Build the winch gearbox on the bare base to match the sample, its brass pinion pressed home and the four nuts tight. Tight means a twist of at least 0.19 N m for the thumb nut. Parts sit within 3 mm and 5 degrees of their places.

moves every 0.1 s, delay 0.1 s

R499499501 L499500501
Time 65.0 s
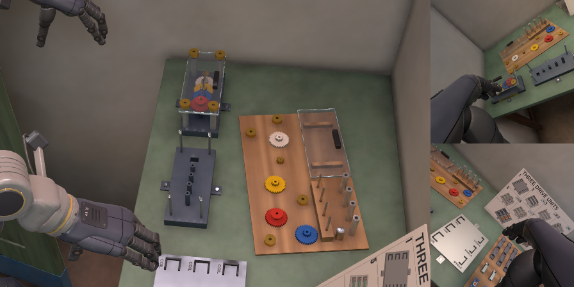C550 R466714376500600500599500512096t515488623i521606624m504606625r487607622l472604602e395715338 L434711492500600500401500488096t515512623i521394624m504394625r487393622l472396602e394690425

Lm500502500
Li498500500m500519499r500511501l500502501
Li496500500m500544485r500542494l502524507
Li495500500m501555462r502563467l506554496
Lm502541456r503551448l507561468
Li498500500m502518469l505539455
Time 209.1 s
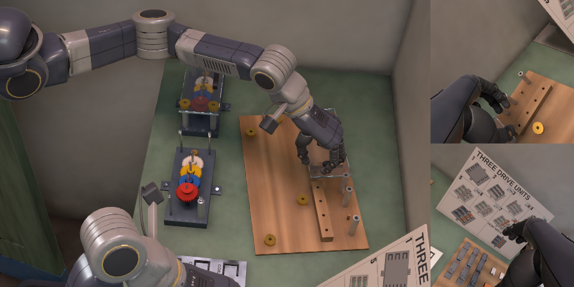C550 R503713349500600500600500491096t515488623i521606624m504606625r487607622l472604602e448721309 L561757454500600499407500538025t515473624i524433626m506433625r490460566l478461560e474723508

L537512510501503500500
L527518507501502499500
L515519504
L504516502
L499510501
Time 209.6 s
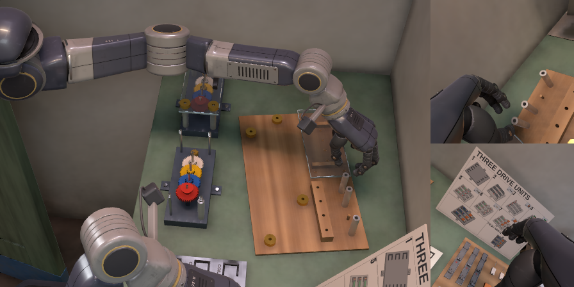C550 R503714349500600500600500491096t515488623i521606624m504606625r487607622l472604602e448721309 L574765457499600500409499541025t515473624i524433626m506433625r490460566l478461560e479722498

L499504501
L499501500
hold
hold
hold
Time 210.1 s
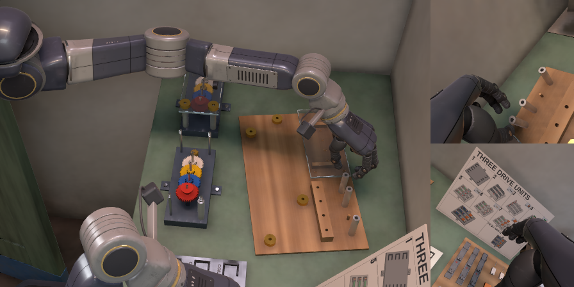C550 R503713349500600500600500491096t515488623i521606624m504606625r487607622l472604602e448721309 L574767457500600500409500541025t515473624i524433626m506433625r490460566l478461560e479723497

hold
hold
hold
L498499501
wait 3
L498506500500501500500
L498512499
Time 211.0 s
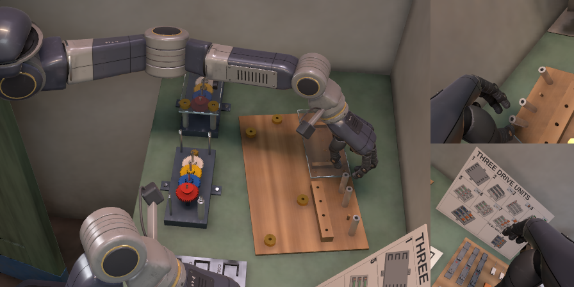C550 R503713349500600500600500491096t515488623i521606624m504606625r487607622l472604602e448721309 L574767458500600500409500541025t515473624i524433626m506433625r490460566l478461560e478723498

L499513499
L499511500
L498506501
hold
hold
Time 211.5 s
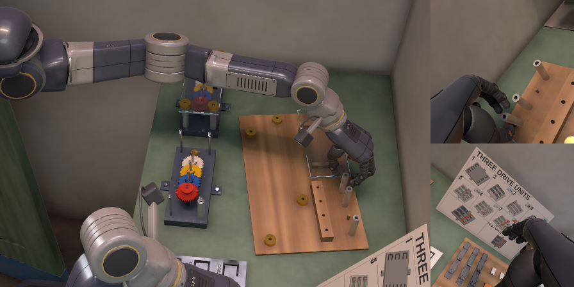C550 R503713349500600500600500491096t515488623i521606624m504606625r487607622l472604602e448721309 L574773458500600500409500541025t515473624i524433626m506433625r490460566l478461560e478726497

L499499500t500496500i500505500m500504500
Lt500495500i500506500m500505500
Li500506500
Lt500496500i499506500m500505500
Lt500497500i500506500m500505500
Lt500497500i500506499m500505500
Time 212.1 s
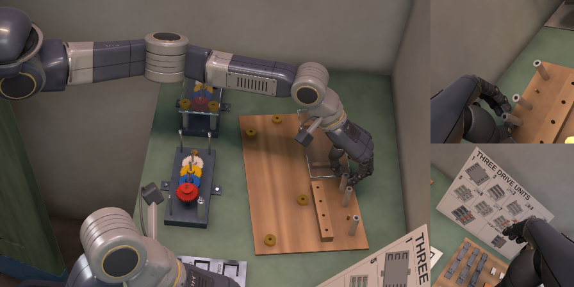C550 R503713349500600500600500491096t515488623i521606624m504606625r487607622l472604602e448721309 L574773457500600500409500541014t515468624i524440626m506439625r490460566l478461560e478726497

Lt500496500i500507499m500505500
Lt500498500m500505500
Lt500501500i499500500m500505500
Lt501495499i499502499m500501499
Lt501488497i499504499m500502498r500500498l501500498
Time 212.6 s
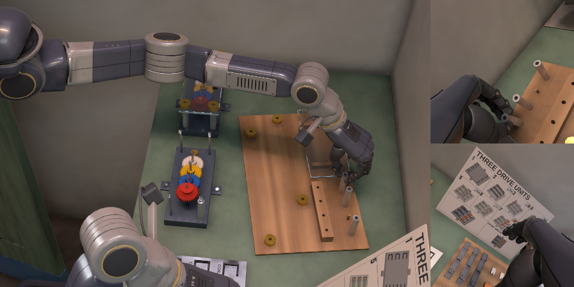C550 R503713349500600500600500491096t515488623i521606624m504606625r487607622l472604602e448721309 L574773457500600500409500541007t515468625i524446626m506446626r490460566l478461560e478726497

Lt501487496i499505498r500500497
Lm499504498l501499497
Lt501490497i498507498m499506498r500500497
Lr500500497l501500497
Li498507498l500500498
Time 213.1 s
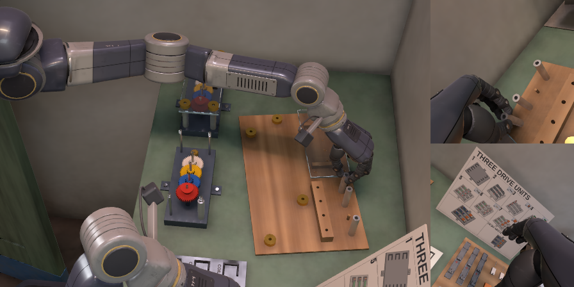C550 R503713349500600500600500491096t515488623i521606624m504606625r487607622l472604602e448721309 L574773457500600500409500541004t515464624i524445626m506445625r490460563l479460557e478726497

Lr500500497l500500498
L498498500l500500498
L498492500
L499483501r500499498l500499498
L498472501e503485501
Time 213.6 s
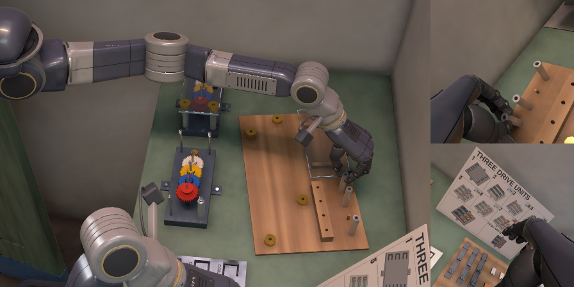C550 R503714349500600500600500491096t515488623i521606624m504606625r487607622l472604602e448721309 L574771457500600500409500541004t514465624i524446626m506446625r490460559l479460553e478725497

L495465501e501482505
L484469505r500499499l500499499e495489516
L472476508e488498526
L461483514500499500500e480504535
L452486516t502487496i499507497m500505497r499499499e473505540
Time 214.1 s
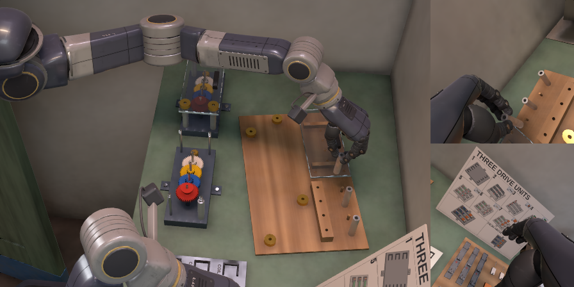C550 R503714349500600500600500491096t515488623i521606624m504606625r487607622l472604602e448721309 L568757459500600500409500541004t514465624i524446626m506446625r490459557l478459552e476720505

L448488517500499501500t502485496i499508497m500506497e470506538
L448488517500498501500t502485495i498508497r500499499e469505534
L448488517e469504530
L448488516500499501500e468504527
L448488516500499501500e467504524
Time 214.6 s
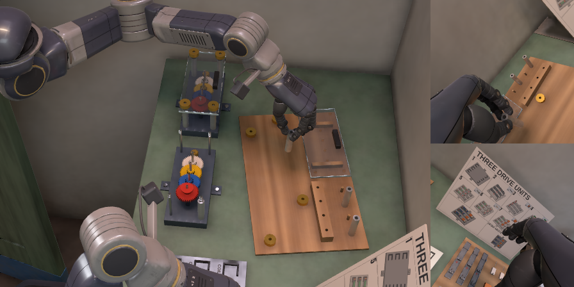C550 R503713349500600500600500491096t515488623i521606624m504606625r487607622l472604602e448721309 L541750469501600501408501539004t515464624i524446626m506446625r490457556l478458551e458723526

L448488517500499501500e466503522
L448488517500499501500e464502520
L450489516500499501500e464502517
L456493514
L465499511500499501500
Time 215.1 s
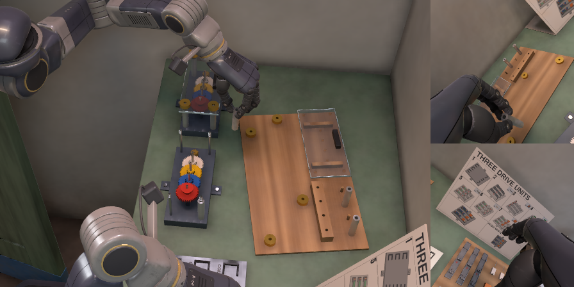C550 R503713349500600500600500491096t515488623i521606624m504606625r487607622l472604602e448721309 L513743478501600501407501536004t515464624i524446626m506446625r490457556l478458551e438725538

L479506506
L491512502t501488496i498508497
L497509501t501490497i498507497m500505497
L499504500
Lm500504498
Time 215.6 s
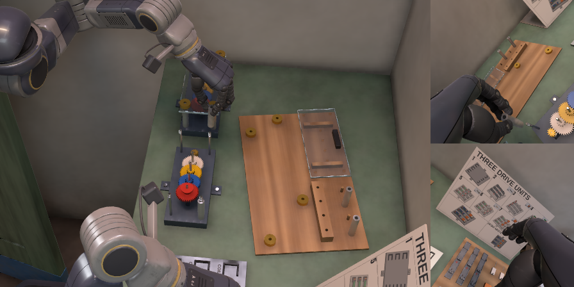C550 R503713349500600500600500491096t515488623i521606624m504606625r487607622l472604602e448721309 L503746481500600501406500535004t515465624i524446626m506446625r490457556l478458551e428730540

Li499506498
hold
hold
hold
hold
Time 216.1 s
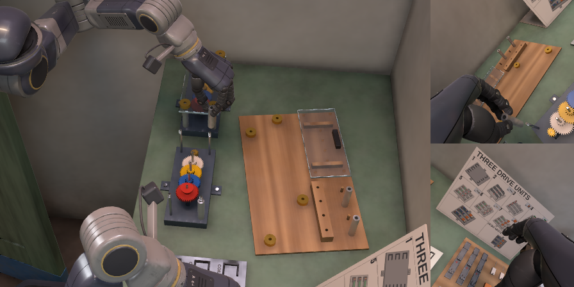C550 R503713349500600500600500491096t515488623i521606624m504606625r487607622l472604602e448721309 L503747481500600501406500535004t514465624i524446626m506445625r490457556l478458551e429730540

hold
L499500499
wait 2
L499499500
hold
L498501500499500500500
L497503499498500499500
L496505498498500499500
L497505498498500499500
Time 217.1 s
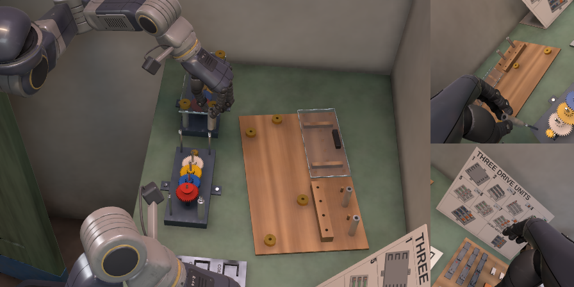C550 R503713349500600500600500491096t515488623i521606624m504606625r487607622l472604602e448721309 L502748481501600499407501535004t514465624i524446626m506445625r490457556l478458551e428731540

L498504499
L498504500
L499504500
L499503500
L499502500
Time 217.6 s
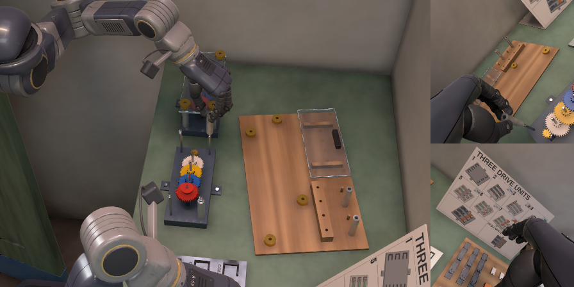C550 R503713349500600500600500491096t515488623i521606624m504606625r487607622l472604602e448721309 L502751480501600498407502535004t514465624i524446626m506445625r490457556l478458551e425735539

hold
hold
hold
L499507500e498501500
L499515500
L499521500
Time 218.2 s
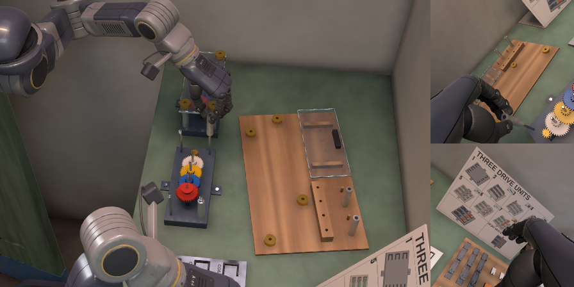C550 R503714349500600500600500491096t515488623i521606624m504606625r487607622l472604602e448721309 L502754480501600498406502535004t514465624i524446626m506445625r490457556l478458551e424736539

L499525499
L498526499
L498525500
L499519500
L499511500500500500500t502492498i499505498m500504498e497503499
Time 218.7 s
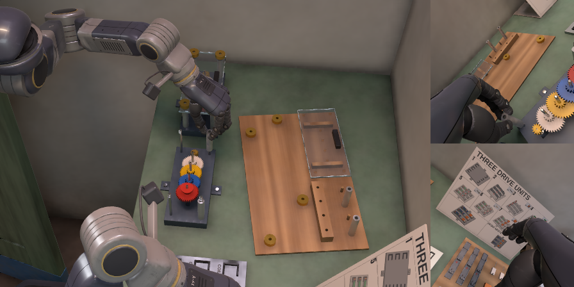C550 R503713349500600500600500491096t515488623i521606624m504606625r487607622l472604602e448721309 L502767480501600498407502535004t514465624i524446626m506445625r490457556l478458551e419745535

L499505500t501497499i500502499m500501499
Lt500501500i500499500m500499500
Lt500502500i500498500m500498500
Lt500503500i500497500m500497500
Lt500504500i500496500m500496500
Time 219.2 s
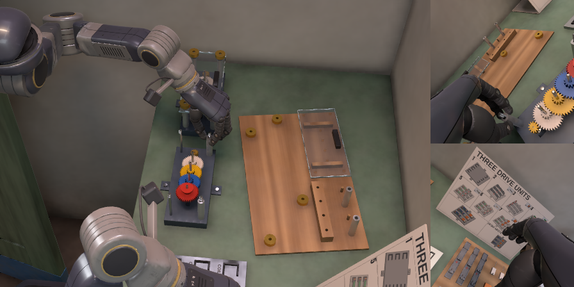C550 R503713349500600500600500491096t515488623i521606624m504606625r487607622l472604602e449721309 L502769480501600498407502536008t515467625i525444626m507443625r490457556l478458551e418745536

Lt500506500i499490500m500492500r500500503l500501501
Lt500503500i499492500r500501504l501502505
Lr500502507l500501504
Li500499500r500501504l500501503
Lr500499503l500500502
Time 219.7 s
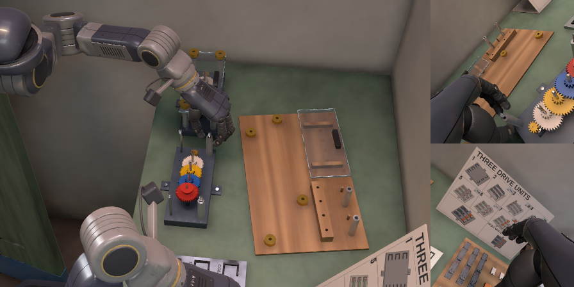C550 R503713349500600500600500491096t515488623i521606624m504606625r487607622l472604602e449721309 L502769480501600498407502536022t515472625i524435626m507435625r490459562l478460555e418745536

Lr500500502
Ll501500502
Lr500500502
Lr500500502l500500502
L499498500t500501500i500498500m500498500r500501501
L499492500r500501501
L499484499l501501501
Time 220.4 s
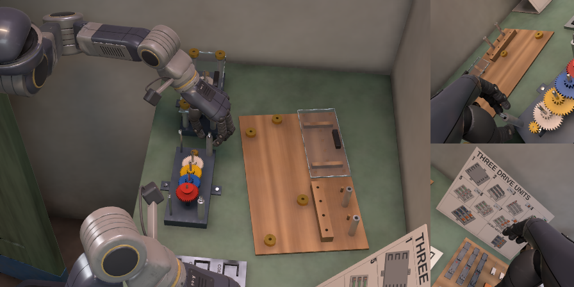C550 R503713349500600500600500491096t515488623i521606624m504606625r487607622l472604602e449721309 L502768480501600498407502535024t515472625i524434626m507434625r490460566l478460559e419744536

L500471499
L502461499
L510466495e526475505
L521477490500501500500e532478500
L533490485500502500500e539484493
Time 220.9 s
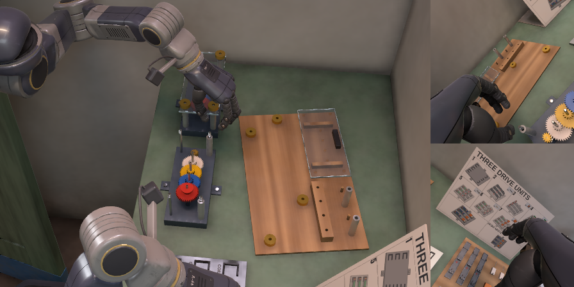C550 R502713349500600500600500491096t515488623i521606624m504606625r487607622l472604602e449721309 L505753479501600498407502536025t515473625i524433626m507433625r490460566l479461560e427736538

L541500482500502500500e542490487
L544504480501502500500e542492483
L544505480501502500500e540491481
L544505480500502499500
L545505480500502499500
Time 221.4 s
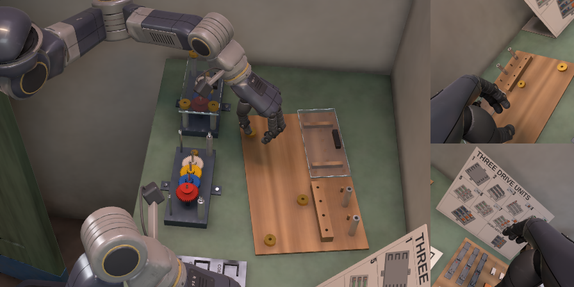C550 R503714349500600500600500491096t515488623i521606624m504606625r487607622l472604602e448721309 L529753468500600499408500540025t515473625i524433626m507433625r490460566l479461560e449729531

L545505480501502499500
L545505480501502499500e534490470
L545505480501502499500e532490467
L545506480500502499500e531491463
L545506481500502499500
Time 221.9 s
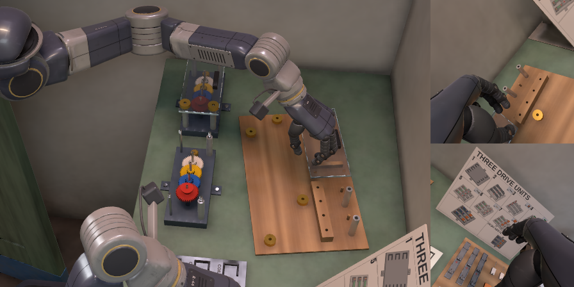C550 R503713349500600500600500491096t515488623i521606624m504606625r487607622l472604602e448721309 L554756457499600499410499544025t515473625i524433626m507433625r490460566l479461560e468724515

L544506482
L536512485501501499500
L526518489501501499500
L514518495
L504516500
